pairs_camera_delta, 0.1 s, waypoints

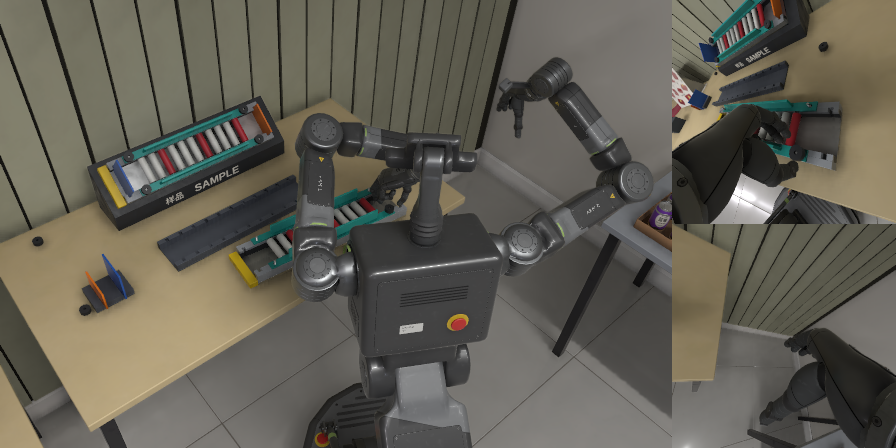R 459 -275 1687, -3 70 71, -19 -70 69, 96, tips 15 -12 123, 21 106 124, 4 106 125, -13 107 122, -28 104 102. L 148 -66 1721, -4 70 71, 95 24 -19, 35, tips 15 -22 124, 24 -72 125, 6 -72 125, -9 -40 66, -22 -39 59. Base. Camera 1260, 3 -70 -71

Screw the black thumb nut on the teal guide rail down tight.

R: position x=+0 y=+0 z=+1 thumb thumb_x=+0 thumb_y=+0 thumb_z=+0 | L: position x=-1 y=+10 z=+11 rotation rx=-0.3 ry=+0.2 rz=+0.7 grip=-1 thumb thumb_x=+0 thumb_y=+1 thumb_z=+0 index index_x=+0 index_y=+0 index_z=+0 middle middle_x=+0 middle_y=+0 middle_z=+0 ring ring_x=+0 ring_y=+1 ring_z=-1 little little_x=+0 little_y=+0 little_z=+0 | base forward=+0 left=+0 turn_left=+0.0
